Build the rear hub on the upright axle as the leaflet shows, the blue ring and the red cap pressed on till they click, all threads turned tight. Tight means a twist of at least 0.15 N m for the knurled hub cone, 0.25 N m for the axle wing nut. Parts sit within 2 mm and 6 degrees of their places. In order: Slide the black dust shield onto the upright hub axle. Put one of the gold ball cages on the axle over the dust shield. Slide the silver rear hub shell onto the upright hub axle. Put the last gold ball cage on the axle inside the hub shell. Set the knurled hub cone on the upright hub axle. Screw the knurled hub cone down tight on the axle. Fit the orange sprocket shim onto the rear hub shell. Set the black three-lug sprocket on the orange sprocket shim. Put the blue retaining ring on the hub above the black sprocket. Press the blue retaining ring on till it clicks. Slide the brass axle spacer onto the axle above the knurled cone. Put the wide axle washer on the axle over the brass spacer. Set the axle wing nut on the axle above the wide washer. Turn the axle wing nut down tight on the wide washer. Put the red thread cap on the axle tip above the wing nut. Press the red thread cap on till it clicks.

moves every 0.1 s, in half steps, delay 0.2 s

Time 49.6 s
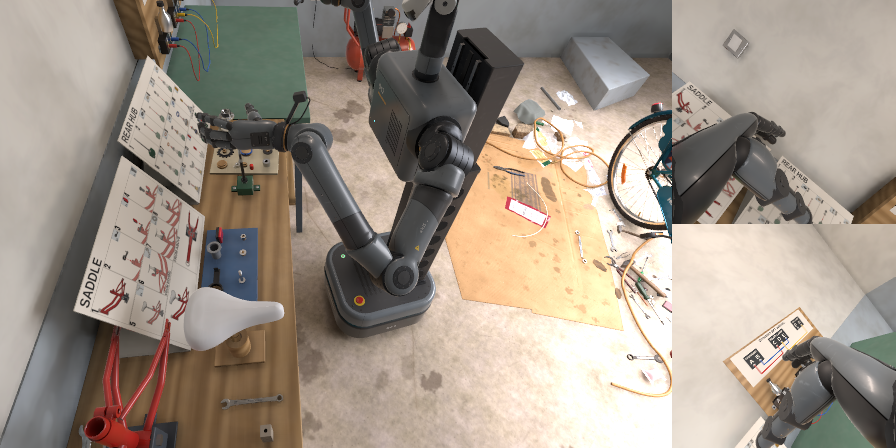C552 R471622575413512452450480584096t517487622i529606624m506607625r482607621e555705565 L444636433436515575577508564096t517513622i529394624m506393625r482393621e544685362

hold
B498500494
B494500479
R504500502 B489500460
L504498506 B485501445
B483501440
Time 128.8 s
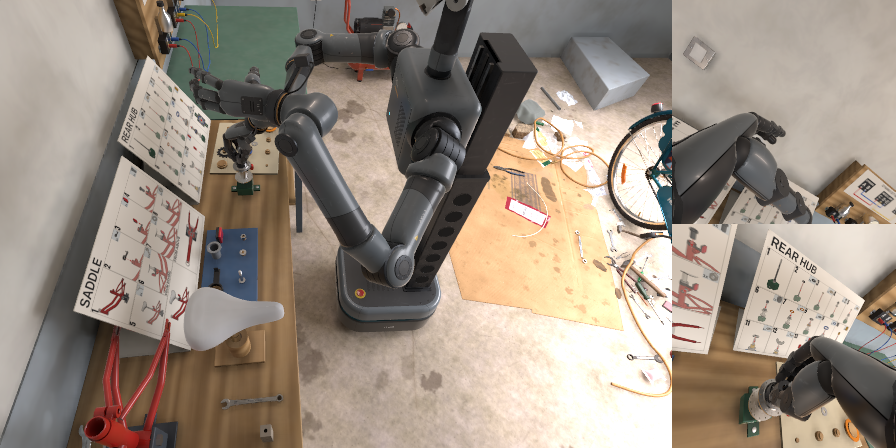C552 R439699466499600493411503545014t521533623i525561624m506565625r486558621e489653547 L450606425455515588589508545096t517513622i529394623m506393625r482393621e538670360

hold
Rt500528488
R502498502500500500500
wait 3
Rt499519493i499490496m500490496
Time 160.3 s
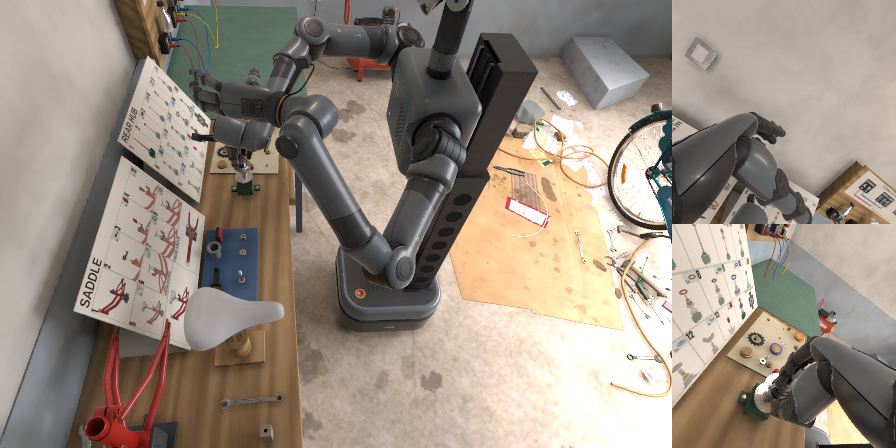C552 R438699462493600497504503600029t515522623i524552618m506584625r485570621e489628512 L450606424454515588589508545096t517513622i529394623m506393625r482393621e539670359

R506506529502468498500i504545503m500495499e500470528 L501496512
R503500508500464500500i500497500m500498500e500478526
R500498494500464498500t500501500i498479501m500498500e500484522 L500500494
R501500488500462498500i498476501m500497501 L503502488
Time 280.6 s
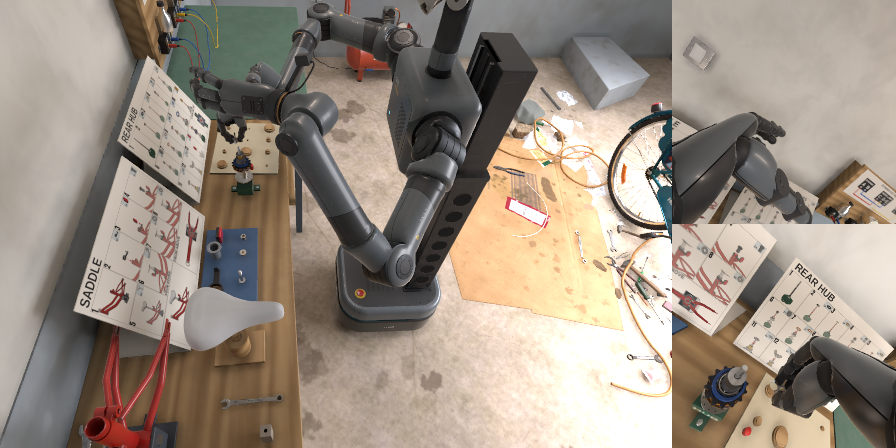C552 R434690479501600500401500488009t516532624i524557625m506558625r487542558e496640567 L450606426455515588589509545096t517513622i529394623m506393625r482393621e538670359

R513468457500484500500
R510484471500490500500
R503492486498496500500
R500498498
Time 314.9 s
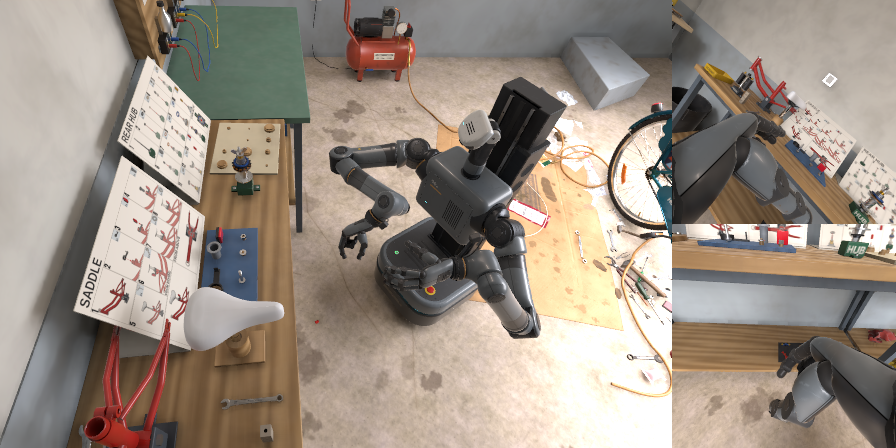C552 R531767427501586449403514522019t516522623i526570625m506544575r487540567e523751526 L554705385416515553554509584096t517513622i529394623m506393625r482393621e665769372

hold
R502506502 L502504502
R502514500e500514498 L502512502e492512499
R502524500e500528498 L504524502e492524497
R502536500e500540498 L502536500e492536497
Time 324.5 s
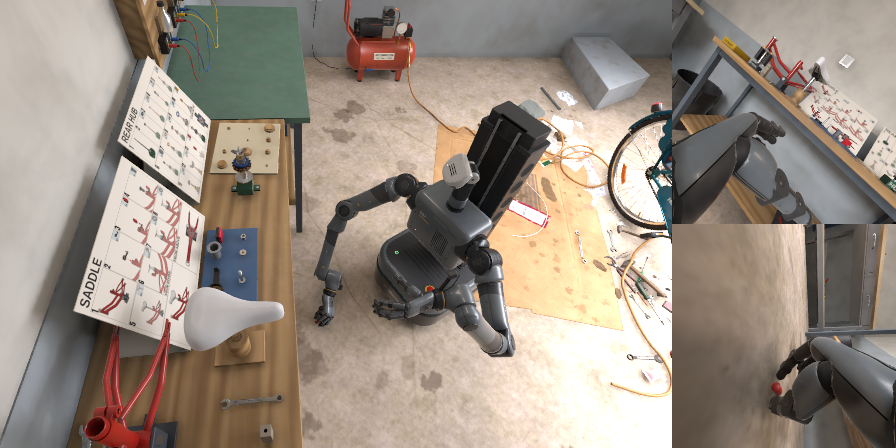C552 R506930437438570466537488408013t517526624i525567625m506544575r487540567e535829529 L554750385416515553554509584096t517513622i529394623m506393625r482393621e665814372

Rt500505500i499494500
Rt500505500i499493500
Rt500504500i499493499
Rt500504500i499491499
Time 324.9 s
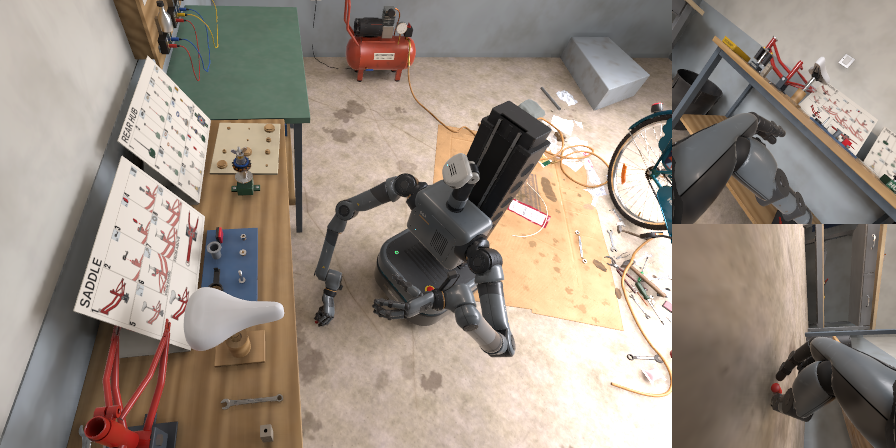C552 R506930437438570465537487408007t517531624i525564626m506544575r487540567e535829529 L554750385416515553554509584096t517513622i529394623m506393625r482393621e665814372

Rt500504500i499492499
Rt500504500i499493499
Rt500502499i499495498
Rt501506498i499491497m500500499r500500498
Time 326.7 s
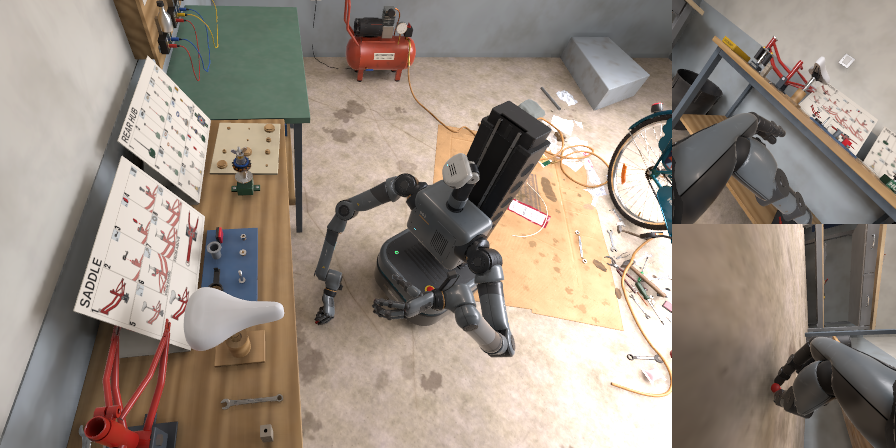C552 R506930437438570465537487408000t516536623i524557625m506544564r487542557e535829529 L554750385416515553554509584096t517513622i529394623m506393625r482393621e665814372

hold
Rt500499500i500502500
Rt500498500i500502500
Rt500496500i500505500r500500501
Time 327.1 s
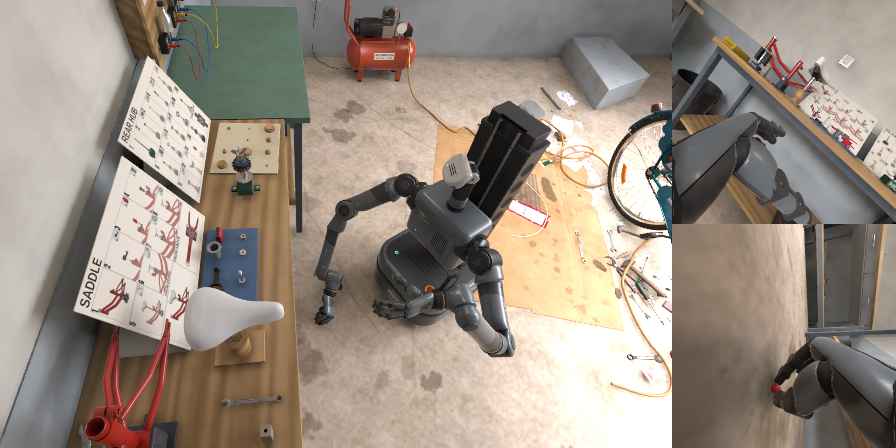C552 R506930437438570465537487408001t515534623i525558625m506544566r487541558e535829529 L554750385416515553554509584096t517513622i529394623m506393625r482393621e665814372

Rt501495500i501506500m500500504r500499504
Rt501497500m500500506r500499506
Rt501499500m500500506r500499506
Ri500500499m500500505r500500505
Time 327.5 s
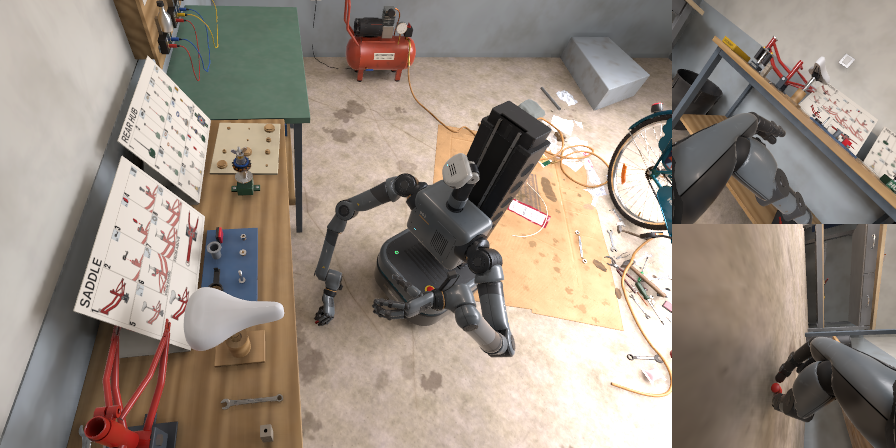C552 R506930437438570465537487408008t516529623i525564625m506544569r487540561e535829529 L554750385416515553554509584096t517513622i529394623m506393625r482393621e665814372

R500502504490500493500i500499499
R499506508479500486500i500499500m500500502
R501504508483500489500
hold
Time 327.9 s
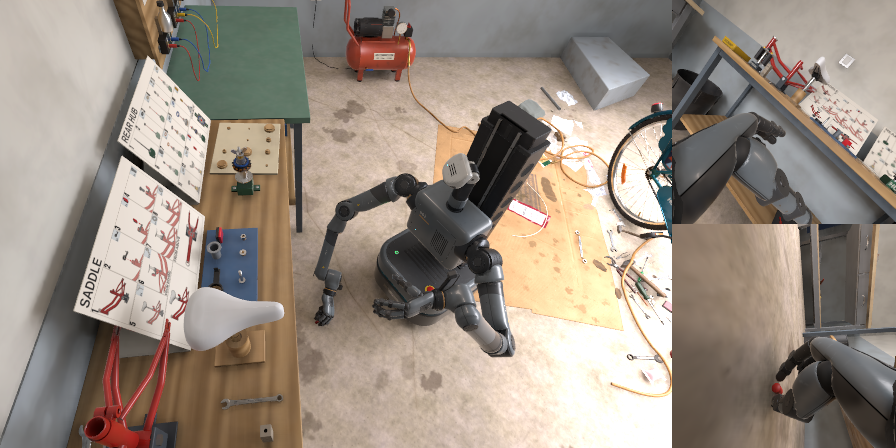C552 R506931437441570460536479409008t516529623i525564625m506544574r487540566e535829527 L554750385416515553554509584096t517513622i529394623m506393625r482393621e665814372

Rt502500501i500499500
Rt503499501
Rt503500501i500498500
Rt502505500i499495500
hold
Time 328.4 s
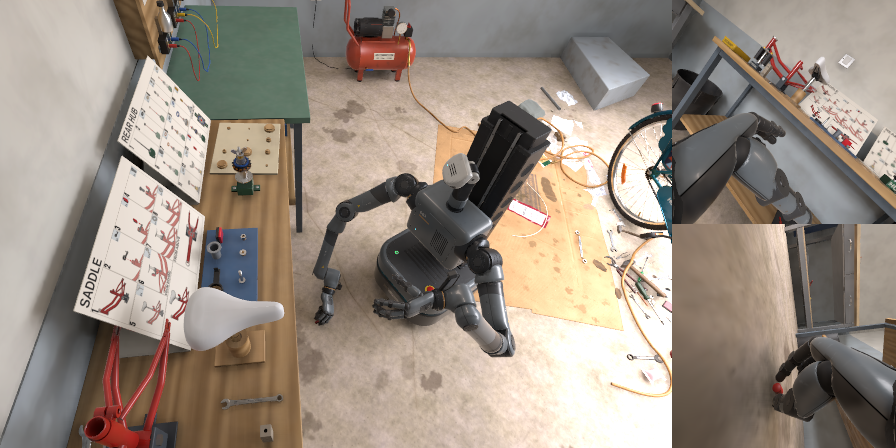C552 R506931437443570458536476410007t515530624i525563625m506544575r487540566e535829527 L554750385416515553554509584096t517513622i529394623m506393625r482393621e665814372

R502504500t502506500i500494500
Rt502505500i500494500
Rt502503499i500496499
Rt502507498i499494497m500500498r500500498
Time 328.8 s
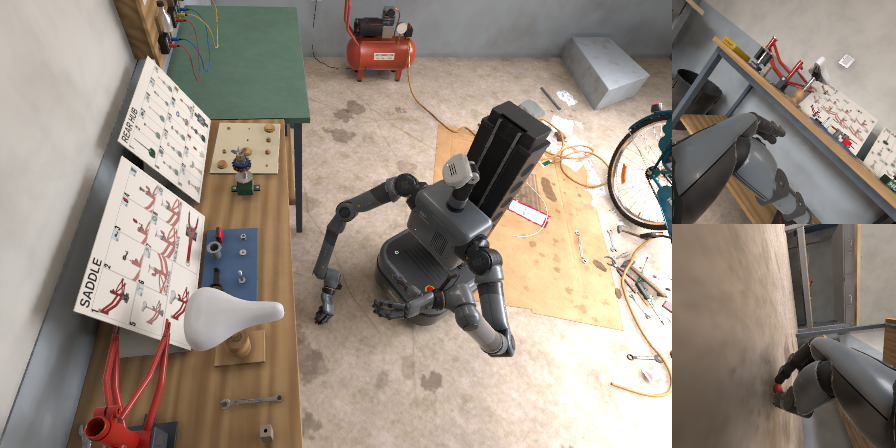C552 R506931437443570458536476410001t515534624i524558626m506544575r487540566e535829527 L554750385416515553554509584096t517513622i529394623m506393625r482393621e665814372

Rt502510497i499492496m500500497r500500497
R502504502500500500500
Rt502510497i499489496m500500497r500500497
R502502502m500500497r500500497
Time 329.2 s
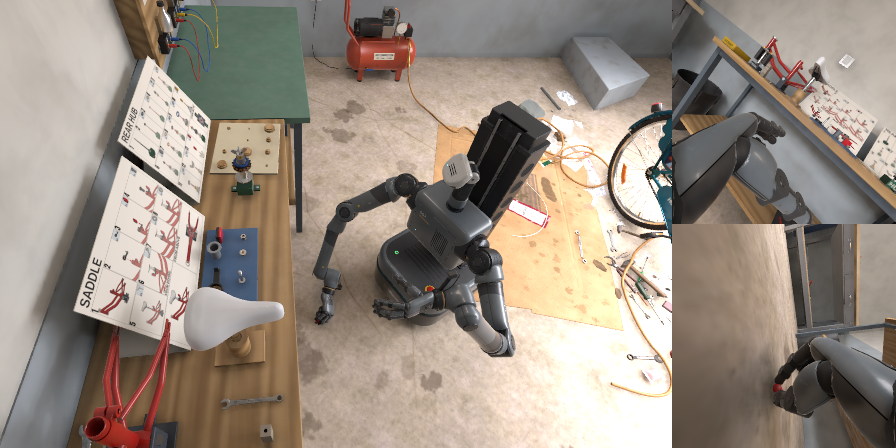C552 R506931437443570458536475410000t515535623i524558625m506544572r487540564e535829527 L554750385416515553554509584096t517513622i529394623m506393625r482393621e665814372

hold
Rm500500497r500500497
hold
R502500502m500500497r500501497
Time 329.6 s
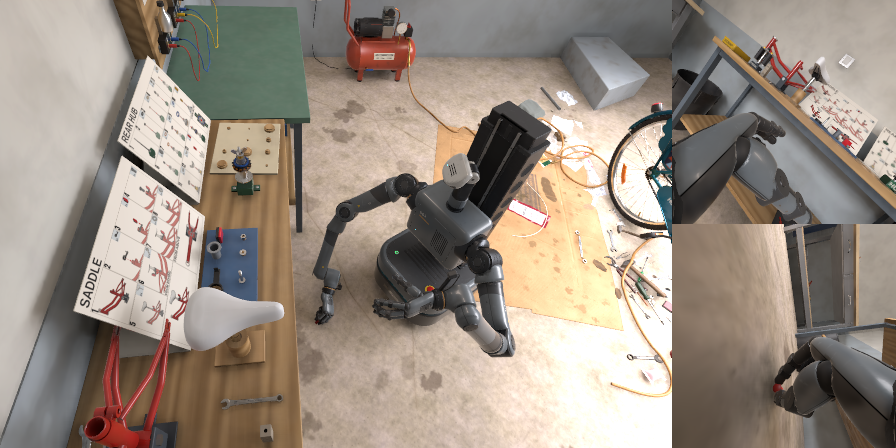C552 R506931437443570458536475410000t515536623i524558625m506544569r487540561e535829527 L554750385416515553554509584096t517513622i529394623m506393625r482393621e665814372

R502498502
R500492500t503507498i499491497m500500497
R500486500t503505499i500494498m500501498r500501499
R500484500t503504499m500501500r500501501
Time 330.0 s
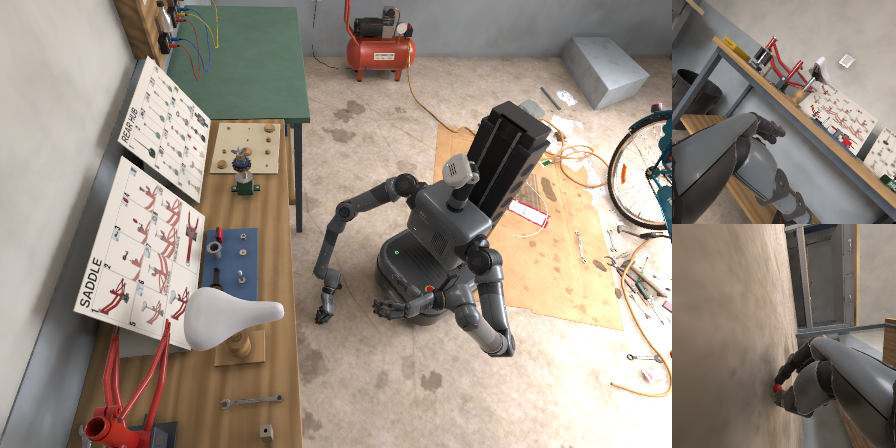C552 R506930438443571458536475410000t515535623i524557625m506544566r487541558e535828528 L554751385416515553554509584096t517513622i529394623m506393625r482393621e665814372

R502482500m500500502
R500482500t502505499i500495499m500499503r500500502
R500482500r500499502
R502488500
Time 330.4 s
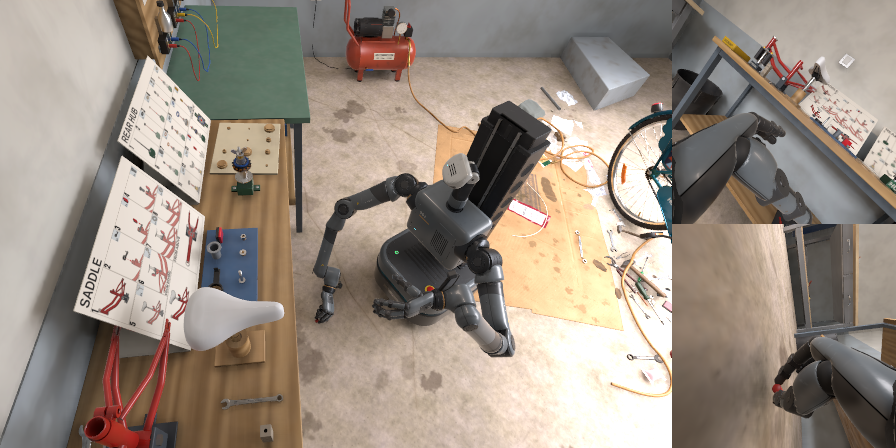C552 R506926438443571458536476410000t516534624i524558625m506544566r487542559e533826530 L554750385416515553554509584096t517513622i529394623m506393625r482393621e665814372

hold
hold
hold
hold
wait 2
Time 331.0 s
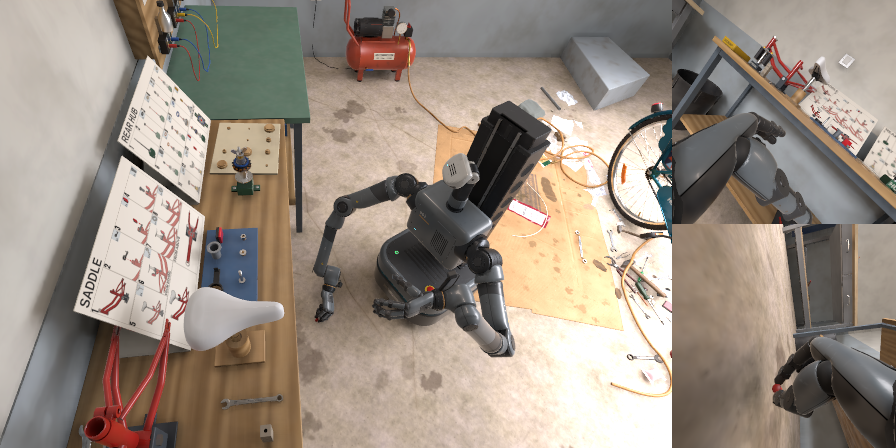C552 R506925438443571458536476410000t516534624i524558626m506544567r487541560e532825531 L554750385416515553554509584096t517513622i529394623m506393625r482393621e665814372

hold
R502490500
R502476500
R500464500
R500458502
R500452500
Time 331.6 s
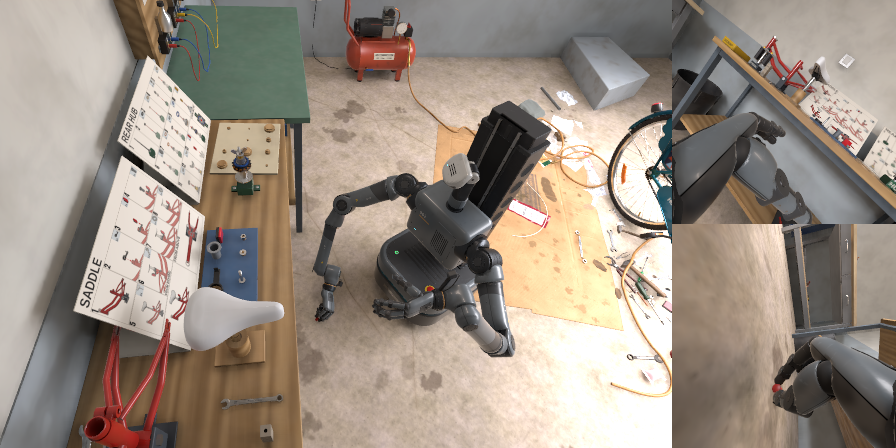C552 R506920437443571458536476410000t516534624i524558626m506544567r487541560e531822534 L554750385416515553554509584096t517513622i529394623m506393625r482393621e665814372

R500452500
R502456500
R502464500t500505499m500500501r500500501
R500478500
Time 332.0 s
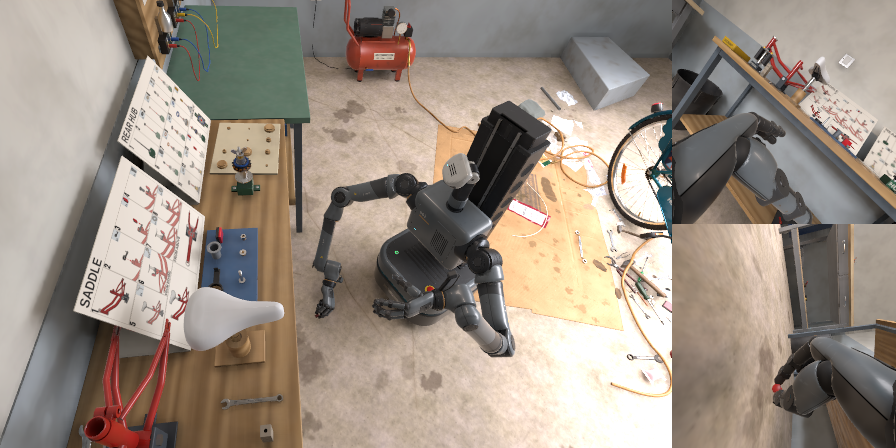C552 R506910438443571458536476410000t516534624i524558626m506544567r487541560e529817539 L554750385416515553554509584096t517513622i529394623m506393625r482393621e665814372

hold
hold
hold
hold
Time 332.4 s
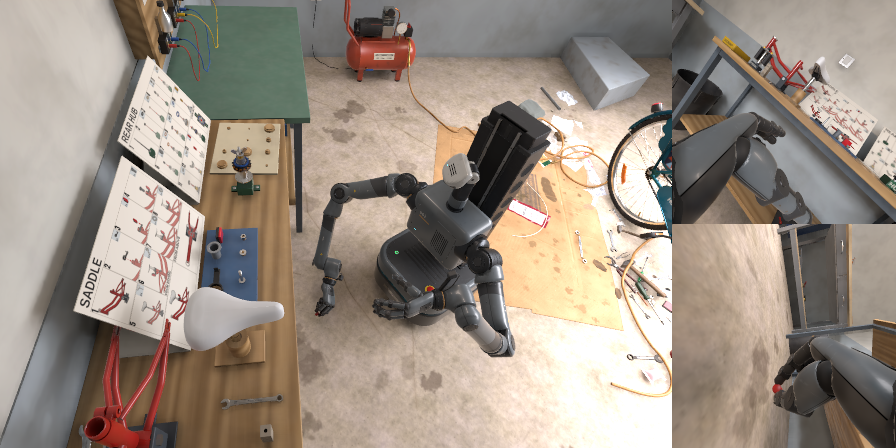C552 R506907438443571458536476410000t515535624i524558626m506544568r487541561e528815541 L554751385416515553554509584096t517513622i529394623m506393625r482393621e665814372

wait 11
Rt503505499i500494498
hold
hold
R504482496497508490500
R509464493495516482500
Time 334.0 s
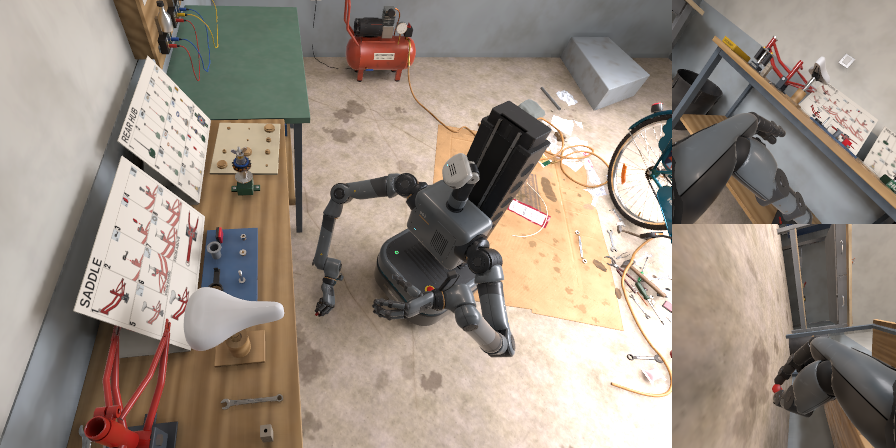C552 R506908438443571458536476410000t516534624i524558625m506544568r487541561e528815541 L554751385416515553554509584096t517513622i529394623m506393625r482393621e665814372

R509452491494520475500
R511448491492522473500
R509444489492522471500
R511444489492522471500t501505499e497486512
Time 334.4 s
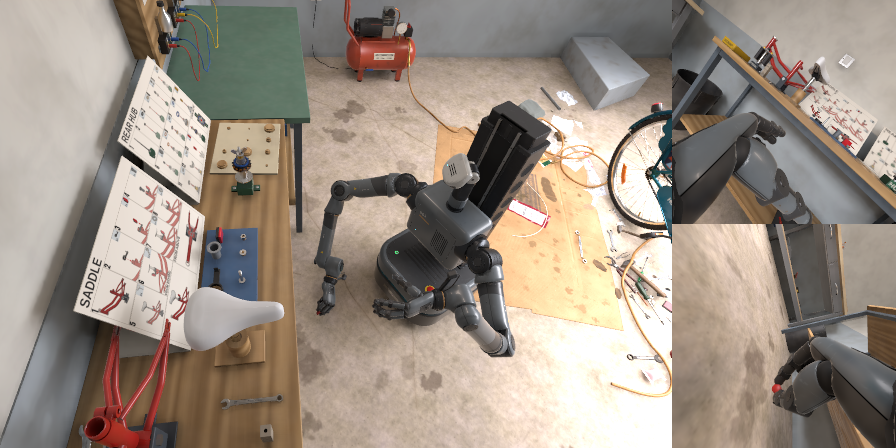C552 R507900436449577461522468408000t516534624i524558625m506544568r487541561e529814547 L554751385416515553554509584096t517513622i529394623m506393625r482393621e665814372

R509442489490524473500e492474503
R509444491490524473500
R509446491492524471500
R507446492492524471500
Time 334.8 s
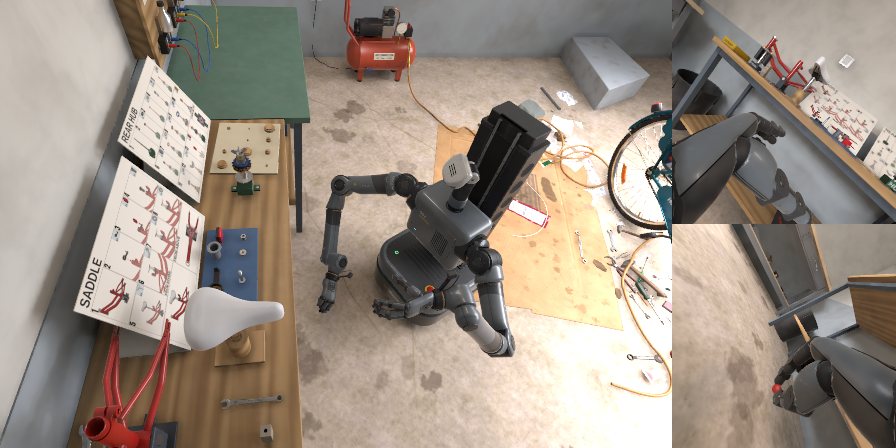C552 R510888434460584464498460408000t515534624i524557625m506544568r487541561e528809550 L554750385416515553554508584096t517513622i529394623m506393625r482393621e665814372

R509444491492524471500t501505498
R507446490492524471500e490462495
R509446491492522473500e490460493
R507446490492522473500t502506499e492466493
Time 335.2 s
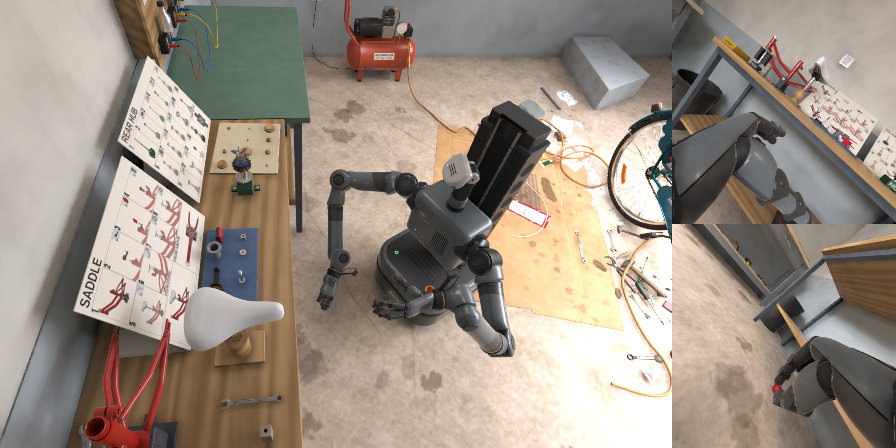C552 R512876432474590465473458413000t515534624i524557625m506544568r487541561e526801550 L554751385416515553554509584096t517513622i529394623m506393625r482393621e665814372

R507446492494522471500t502505499
R507446492492524471500
R509446491492524473500
R509448491492522473500
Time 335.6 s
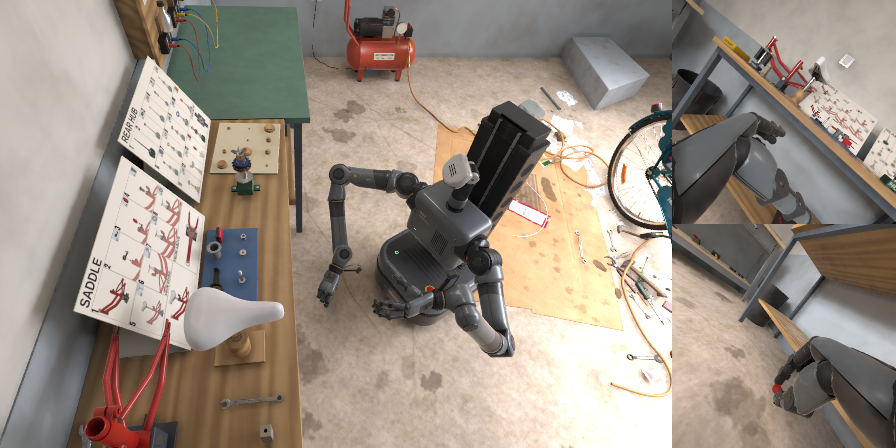C552 R514864430488592463451462422000t515534624i524557625m506544568r487541561e525793550 L554751385416515553554509584096t517513622i529394623m506393625r482393621e664814372

R509446491492522471500
R509446493492524471500
R509446493492524471500e499468492 Le498502500
R509448493492522471500
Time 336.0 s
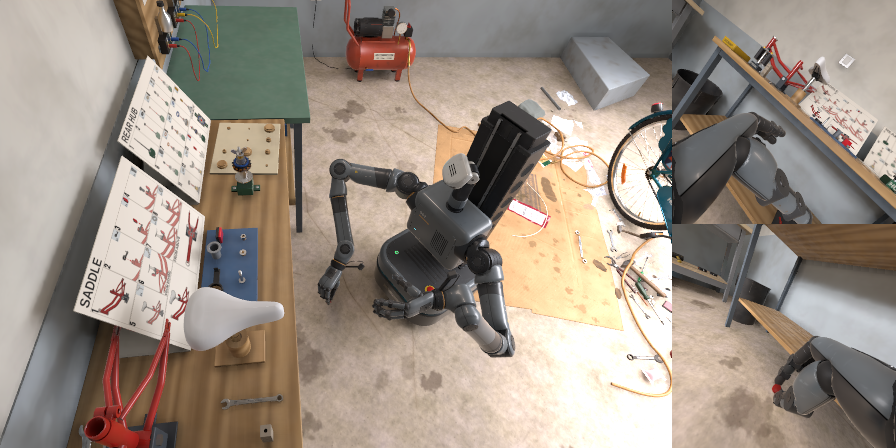C552 R516853428501591458431470434000t515534624i524557625m506544568r487541561e525787551 L554750385416515553554509584096t517513622i529394623m506393625r482393621e664814372

R507448492494522473500
R507446492494524473500
R509448493492524471500
R511448491492522471500
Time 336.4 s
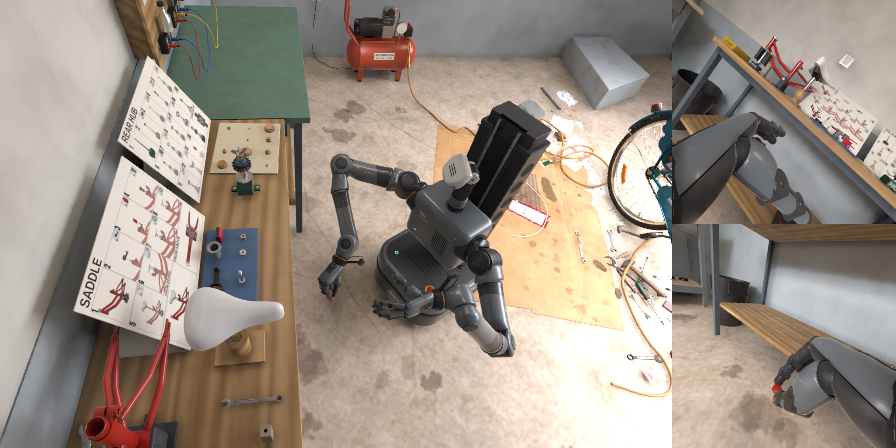C552 R518841426512587452416483448000t515534624i524557625m506544568r487541561e525781550 L554751385416515553554509584096t517513622i529394623m506393625r482393621e665814372

R509448493492522471500e501472490
R509448493492522473500
R509448493492522473500
R511450493494522471500
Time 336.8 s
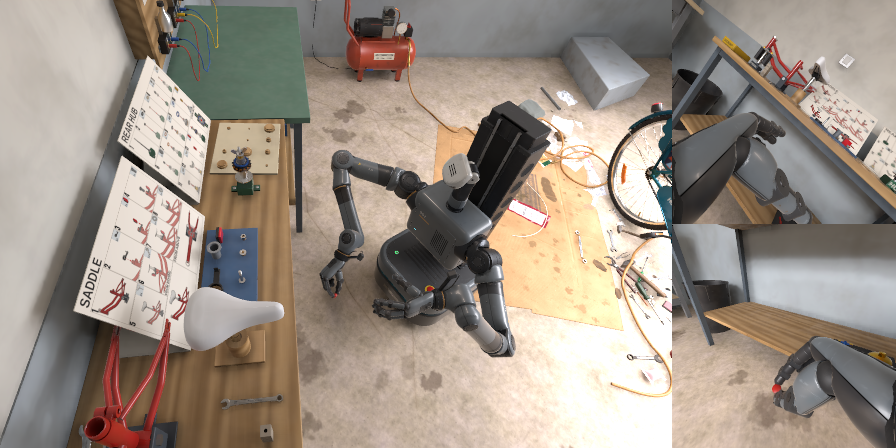C552 R520829424522580444407500464000t515534624i524557625m506544568r487541561e526775550 L554750385416515553554509584096t517513622i529394623m506393625r482393621e665814372

R511454493494520473500
R508464495496516480500
R504480498497510490500t501506499
Rt501505499
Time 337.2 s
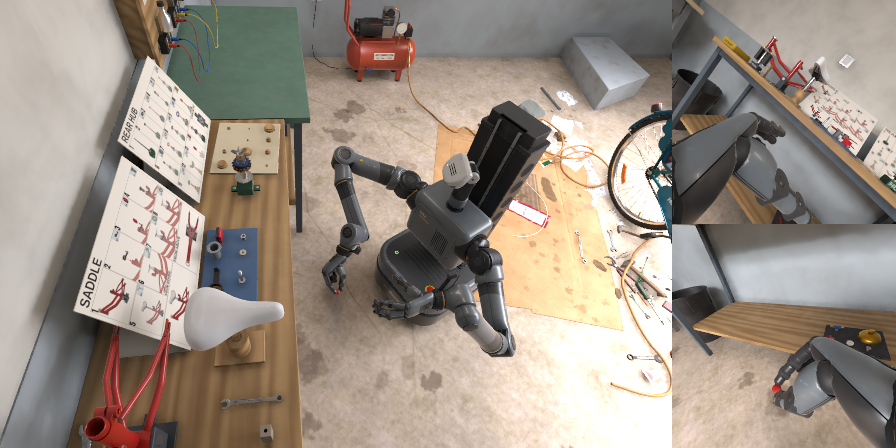C552 R522819423528572437404518478000t515534624i524557625m506544568r487541561e526771550 L554751385416515553554509584096t517513622i529394623m506393625r482393621e665814372

R502500500500500500500
R502502500
hold
hold
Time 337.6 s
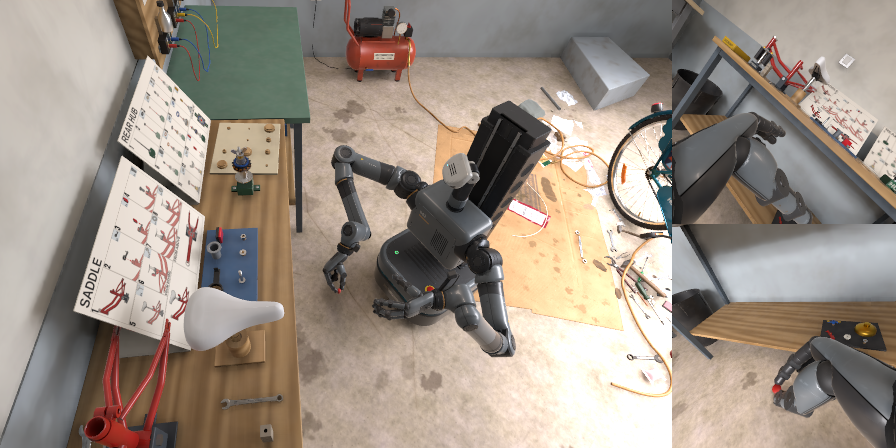C552 R523817422528571435404521481000t515534624i524557625m506544568r487541561e526771550 L554750385416515553554509584096t517513622i529394623m506393625r482393621e665814372

hold
R500500500 L502500500
R500494500e498492494 L502496500
R502488500e498486494 L502488502e494490500
R502480502e498482494 L504480502e494482500
R502476502e496478494 L502476502e494476500
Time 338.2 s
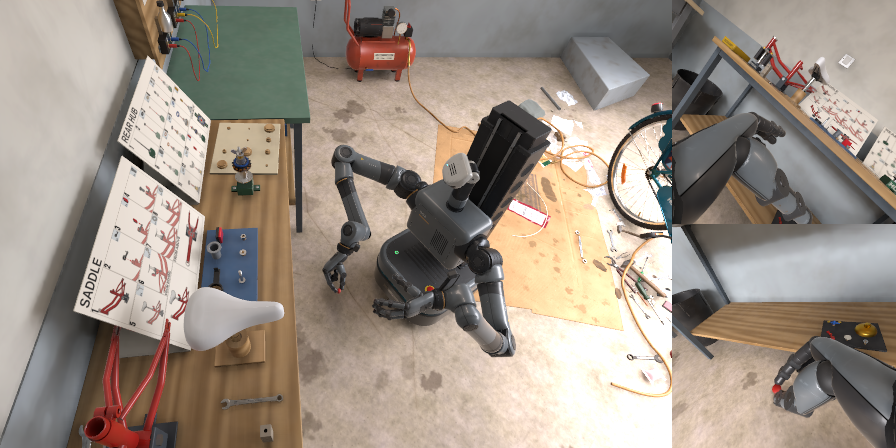C552 R523816422528571435404521480000t515534624i524557625m506544568r487541561e527769550 L554749385416515553554509584096t517513622i529394623m506393625r482393621e665813372

R502468500e496470494 L502470500e496468500
R502462500e497466492 L502464500e494464500
R500458500e498462494 L502458500e492460499
R500452502e498460494 L502452500e490454497
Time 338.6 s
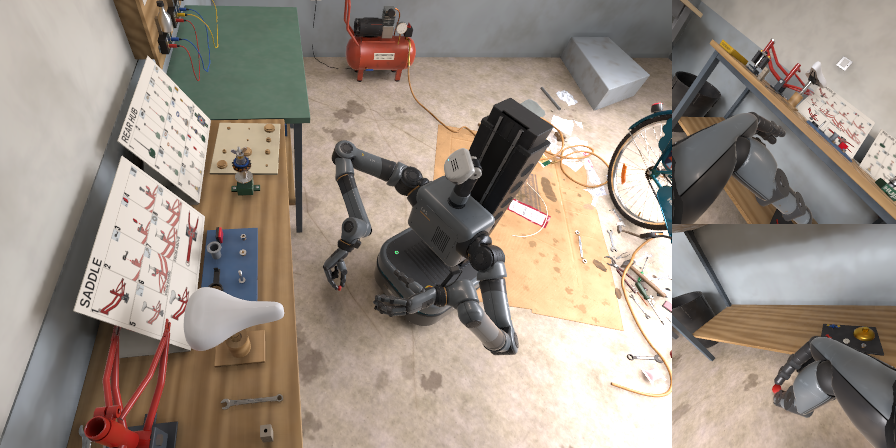C552 R523809422528571435404521481000t515534624i524557625m506544568r487541561e527762550 L554742385416515553554509584096t517513622i529394623m506393625r482393621e665806372

R502454502e498460494 L502454500e492454497
R502458500e496462494 L504458502e494458500
R502460500e497462492 L502460500e494460500
R502458500e496462494 L502458500e494460500
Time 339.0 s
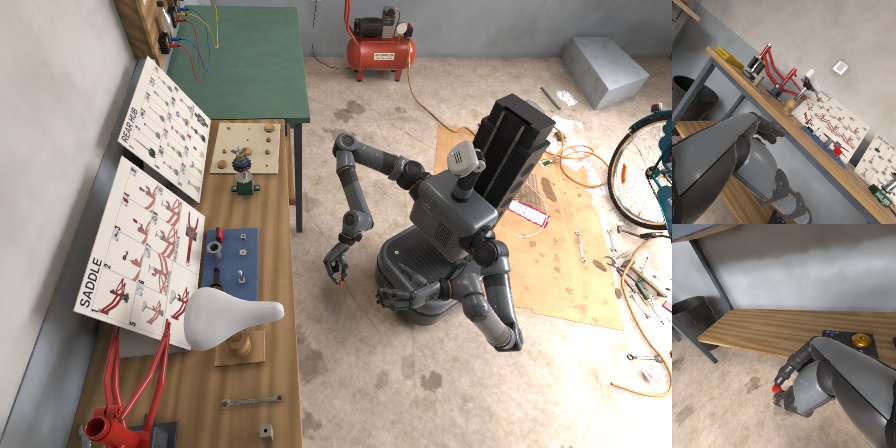C552 R523799422528571435404521481000t515534624i524557625m506544568r487541561e527753550 L554732385416516553554508584096t517513622i529394623m506393625r482393621e664797372

R502460502e496462494 L502458500e494460500
R500460500e497462492 L502460502e494458500
R502462500e497464492 L502464502e494462500
R502464500e497466492 L502464500e494464500
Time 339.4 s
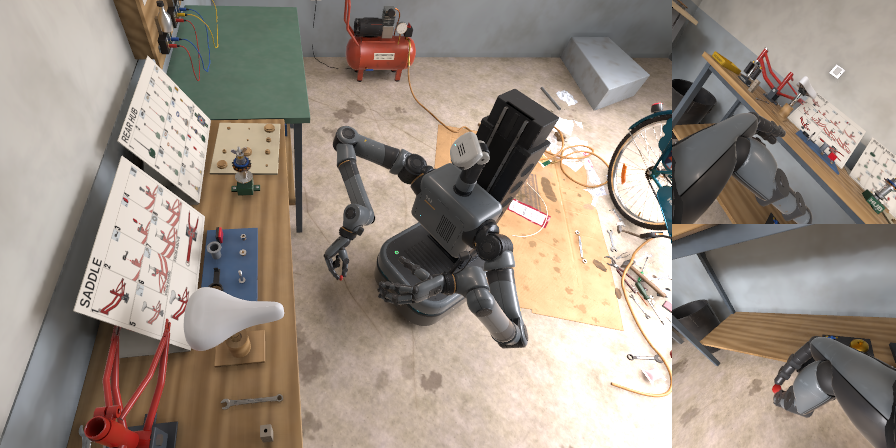C552 R522790422528571435404521481000t515534624i524557625m506544568r487541561e527744550 L554723385416515553554509584096t517513622i529394623m506393625r482393621e664787372

R502464502e496466494 L504462500e494464502
R502460502e496462494 L504460500e494460502
R502456500e497458492 L502458500e494456500
R502458500e497462492 L502460502e494458500
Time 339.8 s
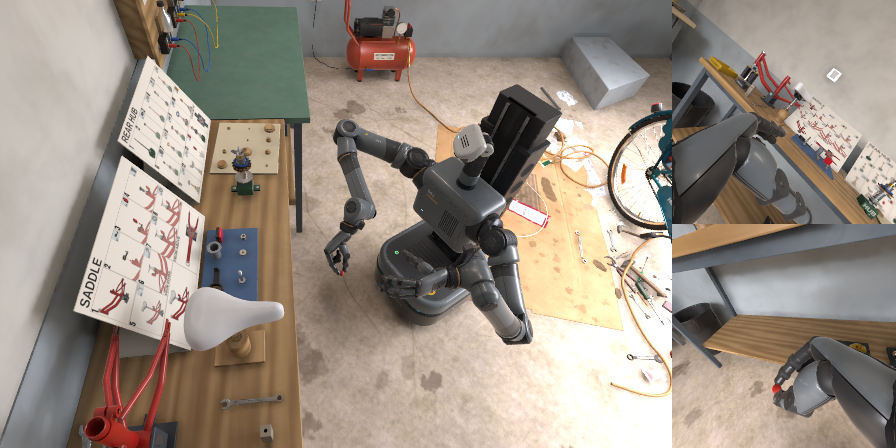C552 R523781422528571435404521481000t515534624i524557625m506544568r487541561e527735550 L554715385416515553554509584096t517513622i529394623m506393625r482393621e664779372

R502462500e497464492 L502460502e494460500
R502462502e497464492 L502460500e494460500
R502458500e497462492 L502458500e492458499
R500456500e497460492 L504458500e492458499
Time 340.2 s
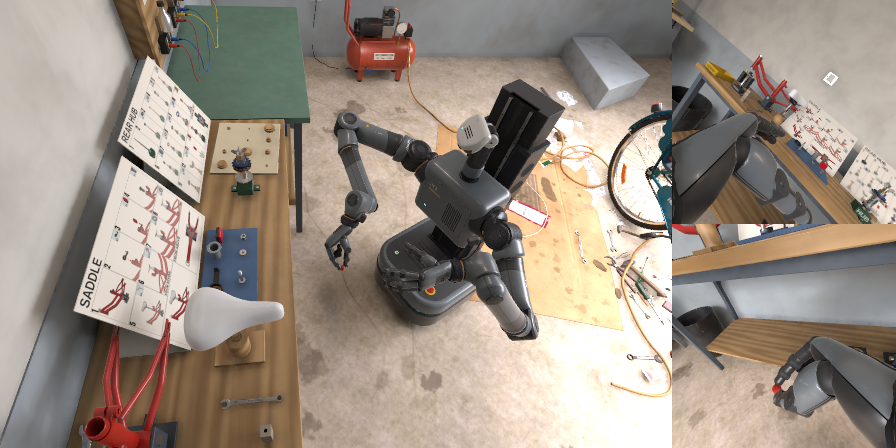C552 R523772422528571435404521481000t515534624i524557625m506544568r487541561e527727550 L554706385416515553554509584096t517513622i529394623m506393625r482393621e664770372

R502460500e497462492 L504460502e492460499
R502462502e497464492 L502462500e492462499
R502462502e497464492 L502462500e492460499
R502460502e497464492 L502462500e492460499
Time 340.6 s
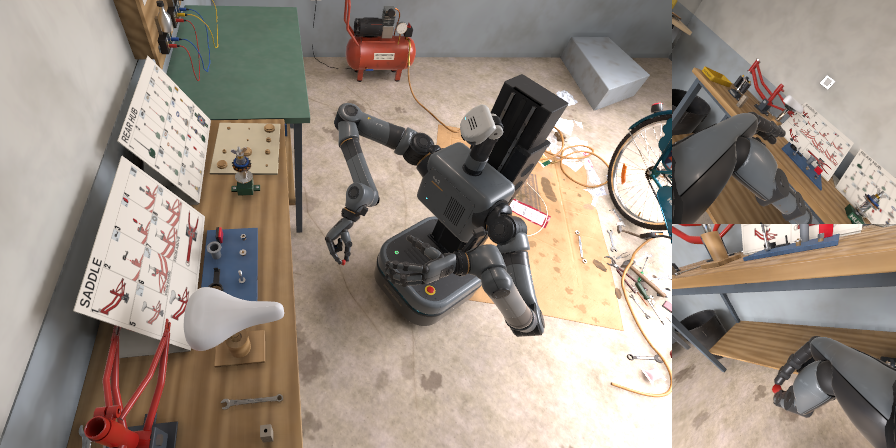C552 R523763422528571435404521481000t515534624i524557625m506544568r487541561e527718550 L554697385416515553554509584096t517513622i529394623m506393625r482393621e664761372

R502460500e497464492 L504462502e492462499
R502466500e497466490 L504464502e492464501
R502464500e497464492 L502462500e492462499
R502464502e497466492 L502464500e494462500
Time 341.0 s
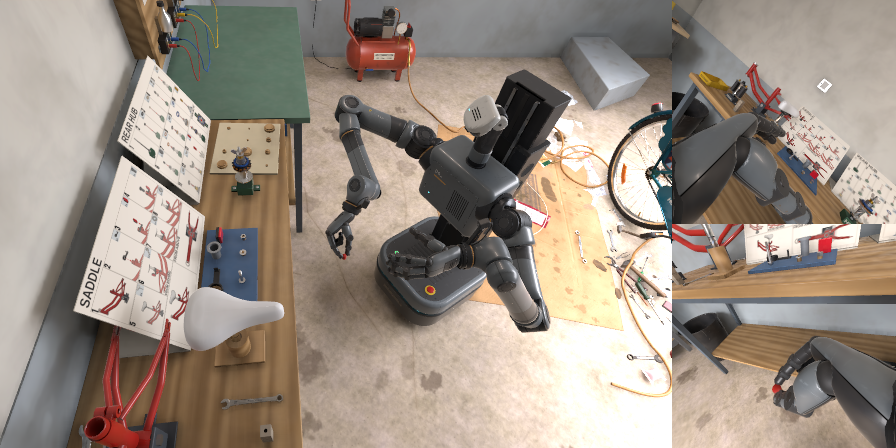C552 R523755422528571435404521481000t515534624i524557625m506544568r487541561e527709550 L554688385416515553554509584096t517513622i529394623m506393625r482393621e664753372

R502462502e497466492 L504462502e492462499
R502462500e497466492 L504462502e492462499
R502462500e497466490 L502462500e492462499
R502466500t503505499e495468490 L502466500e492464501
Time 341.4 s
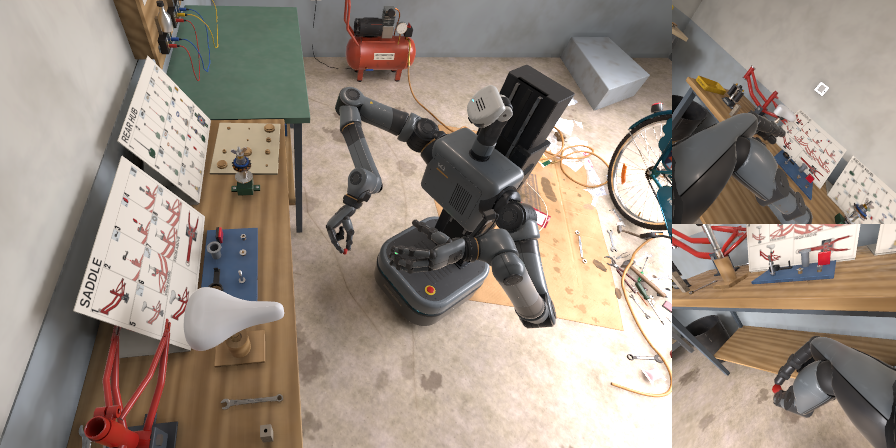C552 R523747422528571435404521481000t515534624i524557625m506544568r487541561e527701550 L554680385416515553554509584096t517513622i529394623m506393625r482393621e664744372

R502460502e497464492 L502460500e492460501
R502456502e497458492 L504456502e492456499
R502456502e497458490 L504456502e492456499
R502456500e497458490 L504456500e492456499
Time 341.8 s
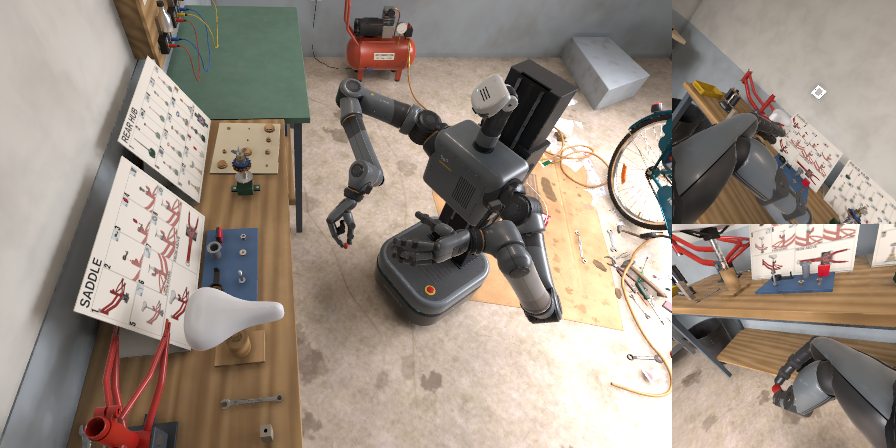C552 R522738422528571435404521481000t516534624i524557625m506544568r487541561e527692550 L554671385416515553554509584096t517513622i529394623m506393625r482393621e664736372

R502458500e497460490 L502458500e492458499
R502460500e497462490 L502460500e492460499
R502458502e497464490 L504460502e490458499
R502460502e497464490 L504460502e492460499
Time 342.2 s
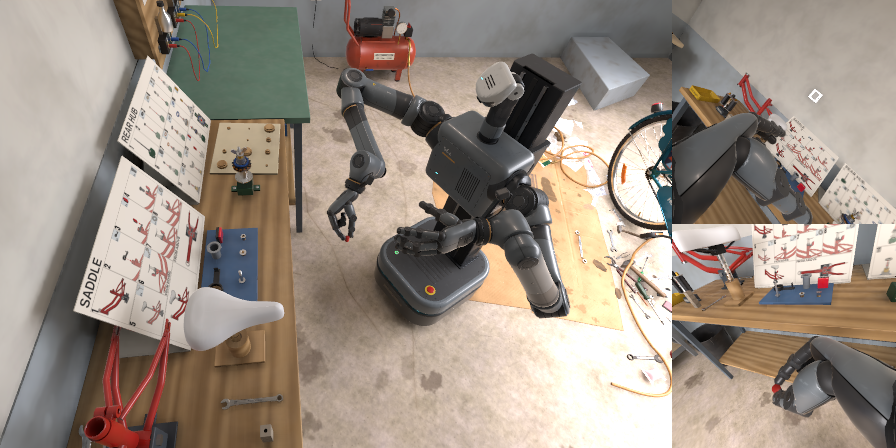C552 R522729422528571435404521481000t516534624i524557625m506544568r487541561e527683550 L554662385416515553554509584096t517513622i529394623m506393625r482393621e665726372

R502464502e495466490 L504464500e492462499
R502468500e495468488 L502468500e492466501
R502474500t501505498e495470488 L502474500e494470504
R502480500e495478488 L504480500e494478502
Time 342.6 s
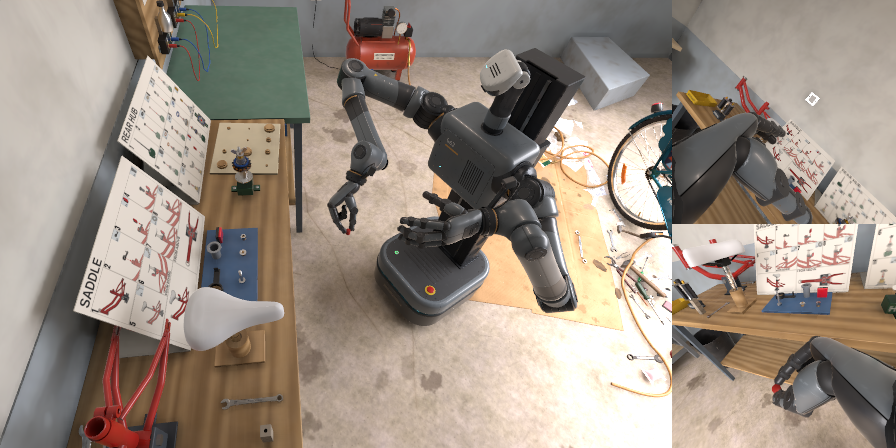C552 R522720422528571435404521481000t516534624i524557625m506544568r487541561e527674550 L554654385416516553554509584096t517513622i529394623m506393625r482393621e665718372

R504486502e497488490 L504486500e492486499
Re497496490
hold
hold
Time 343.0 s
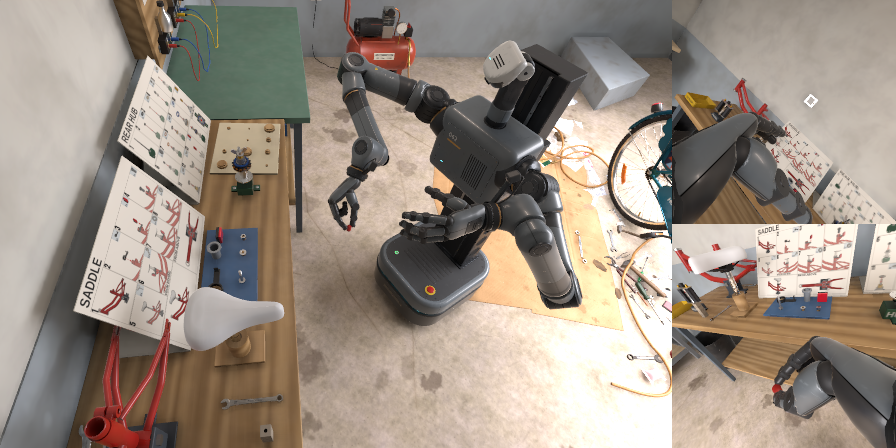C552 R523717422528571435404521481000t516534623i524557625m506544568r487541561e527670550 L554651385416516553554509584096t517513622i529394623m506393625r482393621e665715372

hold
R502496500 L504496502
R502488500e497492490 L504488502e490486499
R502476502e497478490 L504476500e490474499
R502464502e497468490 L504464500e490464499
